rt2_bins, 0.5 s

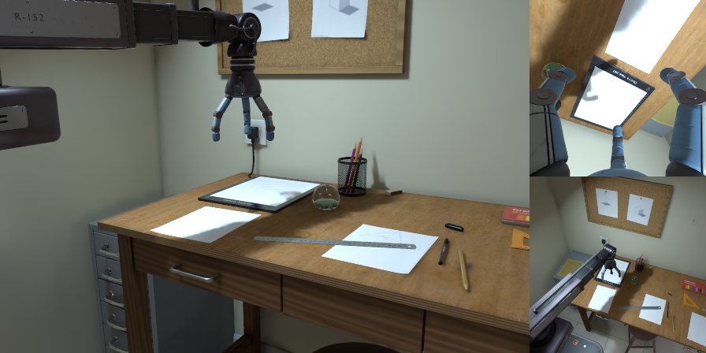R 624 -163 947, 0 0 -100, 2 100 0, 131, tips 0 -73 147, 64 37 147, -64 37 147. Camera -337 -832 1112, 82 52 -23, 53 -85 -2

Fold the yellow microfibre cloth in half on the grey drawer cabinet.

0 136 210 128 127 128 86 80 128 136 128 116 121 128 140 121 128
